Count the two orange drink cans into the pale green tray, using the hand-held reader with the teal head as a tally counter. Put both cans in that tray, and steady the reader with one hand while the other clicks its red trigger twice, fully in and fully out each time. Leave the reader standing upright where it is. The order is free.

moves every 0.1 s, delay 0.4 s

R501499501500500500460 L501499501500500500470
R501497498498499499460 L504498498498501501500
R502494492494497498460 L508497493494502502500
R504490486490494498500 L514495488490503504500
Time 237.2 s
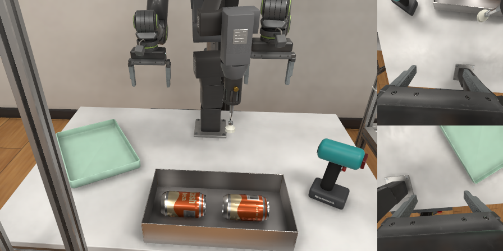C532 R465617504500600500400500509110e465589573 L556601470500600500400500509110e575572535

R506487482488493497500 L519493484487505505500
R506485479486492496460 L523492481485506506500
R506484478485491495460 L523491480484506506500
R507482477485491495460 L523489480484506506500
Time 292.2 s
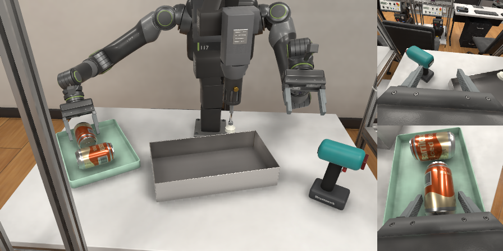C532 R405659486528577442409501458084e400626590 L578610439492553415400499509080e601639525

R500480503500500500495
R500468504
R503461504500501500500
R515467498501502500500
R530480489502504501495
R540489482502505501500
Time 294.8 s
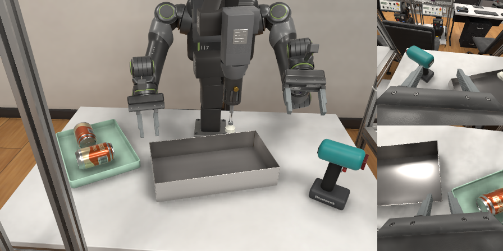C532 R466640458509585448402500482030e454642540 L578610439492553415400499509080e601639525

R502519492
R502519493
R502518493
R501516494
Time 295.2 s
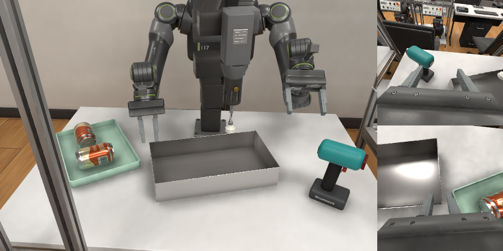C532 R467646455509585448402500482030e456643542 L578610439492553415400499509080e601639525

R500509497
R500503500
hold
R500499501499500500470
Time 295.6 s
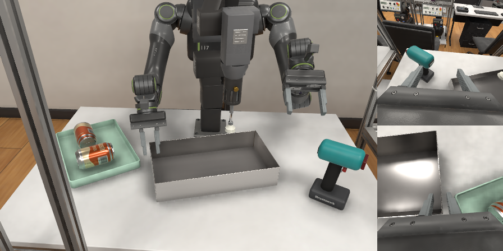C532 R468655451510585449402500482030e458645543 L578610439492553415400499509080e601639525

hold
hold
hold
hold
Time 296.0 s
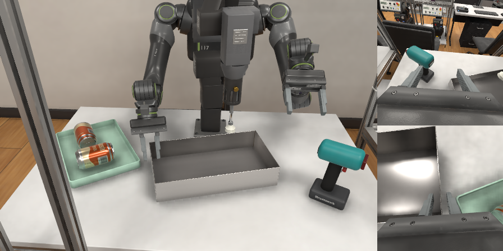C532 R468657451509585448402500482030e458646543 L578610439492553415400499509080e601639525

hold
hold
hold
R502498491500502500500
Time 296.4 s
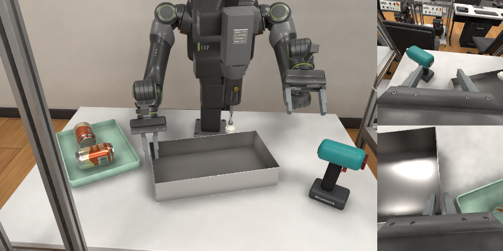C532 R468657450509585448402500482005e458646543 L578610439492553415400499509080e601639525

R504498480500505500500
R504499470500508500500
R504499465500510501500
R504499464500511502500
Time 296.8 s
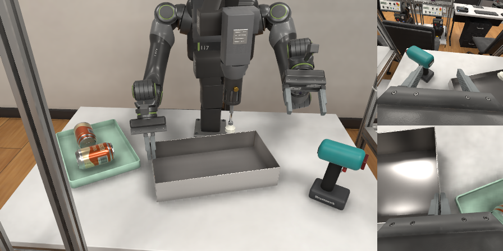C532 R468657449510585448402500482003e459645542 L578610439492553415400499509080e601639525

R504499465500512502500
R504499465500511502500
R505499467500510501500
R504499474500509501500
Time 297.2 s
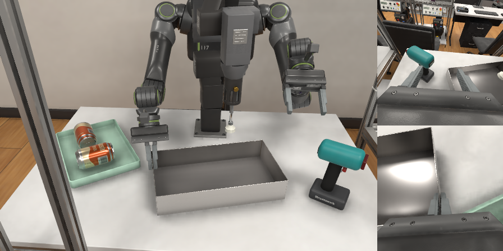C532 R470657434506585447400502492004e464635532 L578610439492553415400499509080e601639525

R503499482500507500500
R501499492
R500499499500501500527
hold
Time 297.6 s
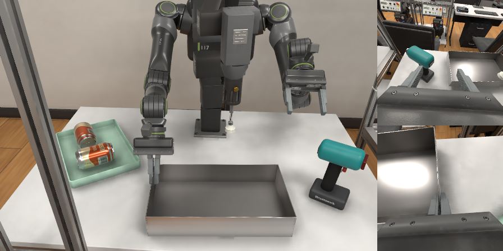C532 R472657419497585447400500506003e470619521 L578610439492553415400499509080e601639525

hold
hold
hold
hold
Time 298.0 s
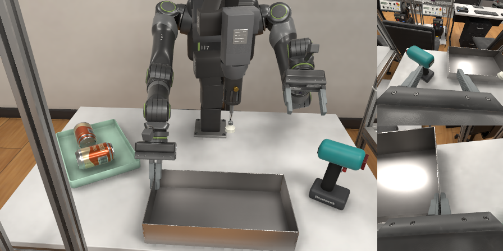C532 R473657417496585447400500508003e471615519 L578610439492553415400499509080e601639525

hold
hold
hold
hold
